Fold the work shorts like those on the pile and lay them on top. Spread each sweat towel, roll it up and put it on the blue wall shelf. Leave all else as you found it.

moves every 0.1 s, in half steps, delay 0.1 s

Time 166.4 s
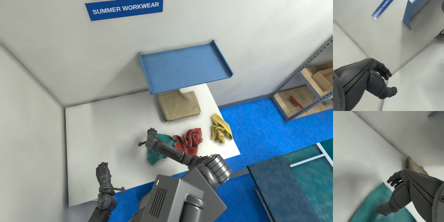C562 R486794351500600500495500600060t512503605i518576605m503576605r489576602l477575592e557751294 L430754291481583553529556422027t512481604i517441605m503441606r490440602l477439592e420719179

R502534500
R502532500500500500500e500498504
R502526500
R502520500
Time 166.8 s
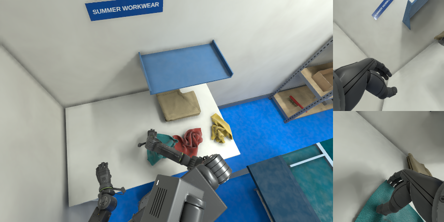C562 R486799351500600500496500600060t512504605i518575605m503576605r489576602l477575592e556751294 L430754291481583553529556422027t512481604i517441605m503441606r490440602l477439592e420719179

R502514500
R502510500
Rt501500500m500500501
hold
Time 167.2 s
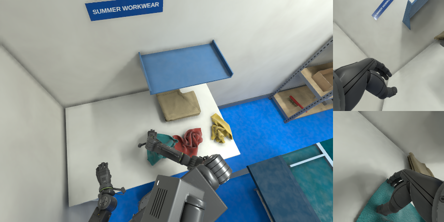C562 R486800351500600500496500600060t512503605i518575605m503576605r489576602l477575592e556751294 L430754291481583553529556422027t512481604i517441605m503441606r490440602l477439592e420719179

hold
Rt501504500i500495500m500495500r500496500l500496500
Rt501505500i500494500l500496500
Rr500495500l500497500
Rt501506500i500494500m500495500r500495500l499501499
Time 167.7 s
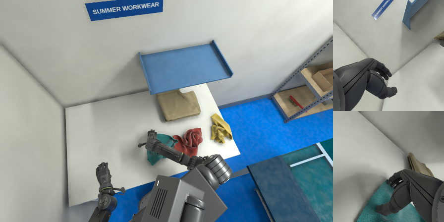C562 R486800351500600500496500600055t512504604i518571605m503572605r489572602l478568593e556751294 L430754291481583553529556422027t512481604i517441605m503441606r490440602l477439592e420719179

Rm500495500r500495500l499502498
Rt501506500i500495500r500495500
Rt501506500i500495500m500496501r500495500l499507498
Rt501506500i500495500m500496501r500495500
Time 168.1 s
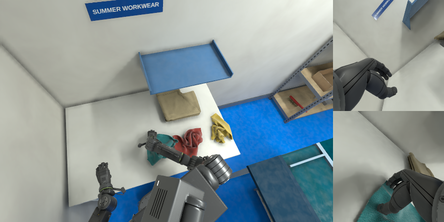C562 R486800351500600500496500600048t512507604i518567605m503568605r489565602l477571592e556751294 L430754291481583553529556422027t512481604i517441605m503441606r490440602l477439592e420719179

R504506498t501506500i500495500m500496500r500495500l500504500
Rt501506500i500495500m500495500r500494500
Rt501506500i500495500m500495500r500494500
Ri500495500r500494500
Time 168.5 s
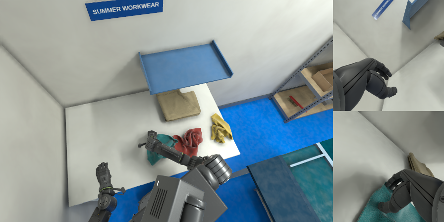C562 R486800351500600500496500600039t512510604i518561605m503562605r489559603l477576592e556751294 L430754291481583553529556422027t512481604i517441605m503441606r490440602l477439592e420719179

Rt500506500i500495500m500496500r500494500
Ri500495500m500496500r500494500
Rt500505500i500495500m500496501r500494500
Rt501505500i500495500m500496501r500494500
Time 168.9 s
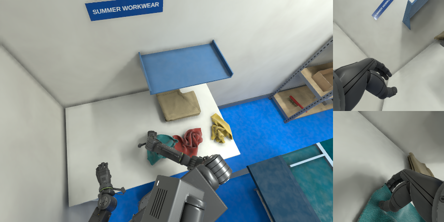C562 R486800351500600500496500600030t512514604i518556605m503557605r489552603l477575592e556751294 L430754291481583553529556422027t512481604i517441605m503441606r490440602l477439592e420719179

Ri500495500m500496500r500494499
Rt501505500i500495500m500495500r500494499
Rt500505500i500495500m500496500r500494500
Rt500505500i500495500m500496501r500495500
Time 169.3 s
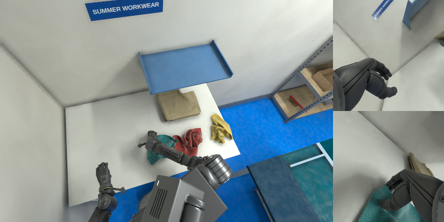C562 R486800351500600500496500600022t512517604i518550605m503552605r489544602l476575592e556751294 L430754291481583553529556422027t512481604i517441605m503441606r490440602l477439592e420719179

Rt500505500i500495500m500496500r500495500
Rt501506500i500495500m500496500r500495500
Ri500494500m500496500
Rt501506500i500494499m500496500
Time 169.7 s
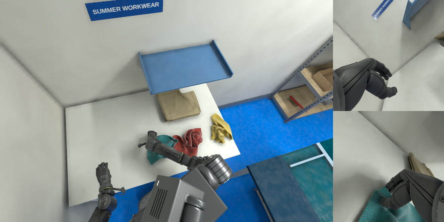C562 R486800351500600500496500600013t512520605i518544606m503547605r489539603l476575592e556751294 L430754291481583553529556422027t512481604i517441605m503441606r490440602l477439592e420719179

Rt500506500i500494499m500496501
Rt500507500m500496501
Rt500502500i500497499m500496501
Rt501505499m500498500
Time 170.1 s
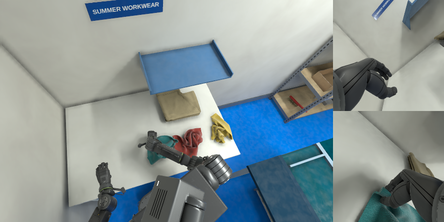C562 R486800351500600500496500600006t512522605i518539605m503541606r489538603l476575592e556751294 L430754291481583553529556422027t512481604i517441605m503441606r490440602l477439592e420719179

Rt501510498i499496499m500498499
Rt501515496i499494497m501498498
Rt502516496i499493497
hold
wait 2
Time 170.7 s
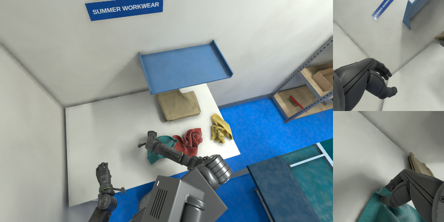C562 R486800350500600500496500600004t512523605i519539605m504541605r489538603l476575592e556751294 L430754291481583553529556422027t512481604i517441605m503441606r490440602l477439592e420719179

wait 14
R502494500502498500500 L500500506500502498500
R502480500504496500500 L499500510500506496500
R500458500510492501500 L497500516498510494500
R498438498516488503500 L497500518498512494500
R496428494520484505500 L497502518497514492500
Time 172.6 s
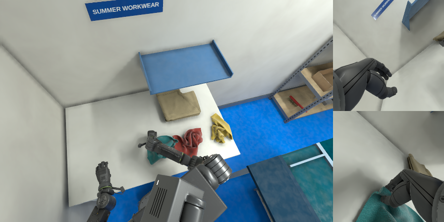C562 R486796351500600503493497600003t513525605i519539605m504541605r489538603l476575592e558751294 L429754293485584553527555421027t512481604i517441605m503441606r490440602l477439592e418718181

R491426493524480504500 L495502520499516492500
R487426493526480504500 L496502522499516490500
R484428495526480504500e511502487 L494502523497516490500
R480428495527480506500e507502487 L494500525497516490500
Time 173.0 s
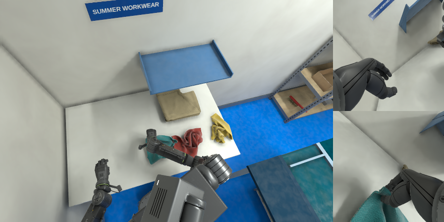C562 R484784350496599517482483597003t513525605i519540605m504541605r489538603l476575592e562751294 L429754296493585553523553418027t512481604i517441605m503441606r490440602l477439592e415716184

R480428495527480506500 L494500523497516492500
R479428493529480508500 L494500523497516492500
R479428491527482508500e505502490 L496500522499516492500
R477426492527482510500e499504482 L496502524499516490500
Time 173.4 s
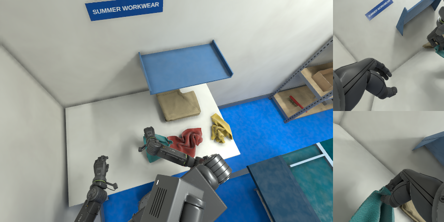C562 R480772350490595531472468590003t513525605i519540605m504542605r489538602l476575592e563751293 L428755300502586552518550415027t512481604i517441605m503441606r490440602l477439592e411714188

R477426494525484510500 L496502524497516490500
R475426492525484512500 L496502522497516490500
R475428492525484512500 L496500522497516490500
R475428492525484510500 L496500522497514490500
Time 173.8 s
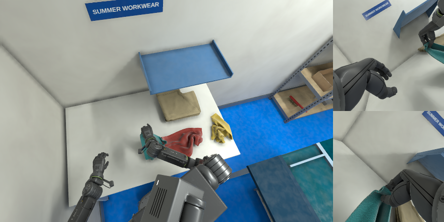C562 R475760349481588543467453582003t514526605i519541605m504542605r489538602l476575592e563752292 L427755305512586550513549414027t512481604i517441605m503441606r490440602l477439592e407711193

R475430492525484510500 L494500523499514492500
R477440492521486509500 L495500520499512492500
R481454493517490507500 L497500516500510494500
R490472495510494505500
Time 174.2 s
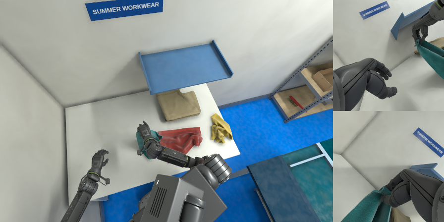C562 R471749348473581552463442572003t514526604i519541605m504542605r489538602l476575592e562751293 L426756308520585548508547412027t512481604i517441605m503441606r490440602l477439592e404707198

R496486496
Rt500512497 L502498500
hold
hold
